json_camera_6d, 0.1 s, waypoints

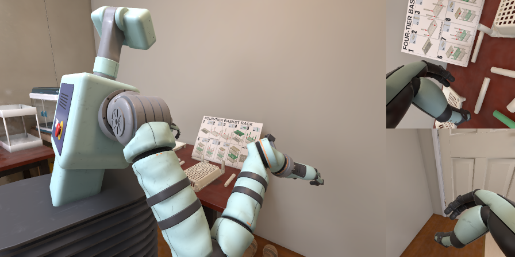R 341 155 578, 42 50 76, 84 10 -53, 34, tips 12 16 104, 20 62 105, 5 62 105. L -128 56 1119, -27 81 52, -79 12 -60, 55, tips 13 -5 104, 21 -73 105, 5 -73 105. Base. Camera 1109, 2 -97 -24
{"right": {"position": [0.341, 0.155, 0.578], "rotation": [0.338, -0.861, 0.380, 0.841, 0.095, -0.533], "gripper": 0.034, "thumb": [0.012, 0.016, 0.104], "index": [0.020, 0.062, 0.105], "middle": [0.005, 0.062, 0.105]}, "left": {"position": [-0.128, 0.056, 1.119], "rotation": [0.551, 0.570, -0.609, -0.790, 0.123, -0.601], "gripper": 0.055, "thumb": [0.013, -0.005, 0.104], "index": [0.021, -0.073, 0.105], "middle": [0.005, -0.073, 0.105]}, "base": [0.000, 0.000, 0.000]}

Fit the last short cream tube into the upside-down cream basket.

{"right": {"position": [0.345, 0.157, 0.585], "rotation": [0.341, -0.858, 0.385, 0.841, 0.095, -0.533], "gripper": 0.034, "thumb": [0.013, 0.016, 0.104], "index": [0.020, 0.062, 0.105], "middle": [0.005, 0.062, 0.105]}, "left": {"position": [-0.124, 0.060, 1.126], "rotation": [0.550, 0.568, -0.612, -0.790, 0.117, -0.602], "gripper": 0.056, "thumb": [0.013, -0.005, 0.104], "index": [0.021, -0.073, 0.105], "middle": [0.005, -0.074, 0.106]}, "base": [0.031, 0.010, 0.000]}
